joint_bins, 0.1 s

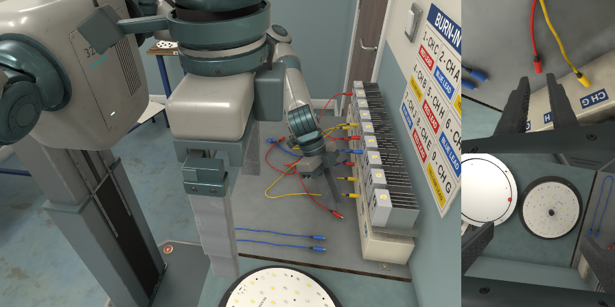R joints -22 132 31 121 -55 73 -135, 463 -331 473, 0 0 -100, 0 100 0, 128. L joints 66 33 -98 103 40 -54 52, 632 76 56, 41 -27 -87, 55 84 0, 25. Torso joints 831. Base. Camera 522 -538 720, -22 75 -62, 97 21 -9

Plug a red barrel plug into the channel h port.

128 128 128 128 128 128 128 255 127 126 127 123 130 131 124 50 128 128 128 128
